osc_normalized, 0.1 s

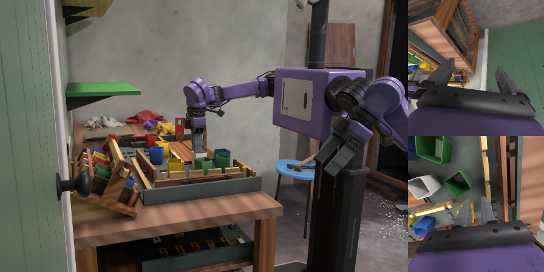R 518 -35 139, -1 -1 -100, 10 99 -1, 24. L 340 445 210, 52 -24 -82, 42 91 0, 94. Base. Camera 920 1124 470, -34 -91 -23, -94 35 1

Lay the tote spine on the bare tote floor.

[0.023, 0.041, -0.101, 0.000, 0.000, 0.000, 0.49, 0.000, 0.000, 0.000, 0.000, 0.000, 0.000, -1.00, 0.000, 0.000, 0.000]
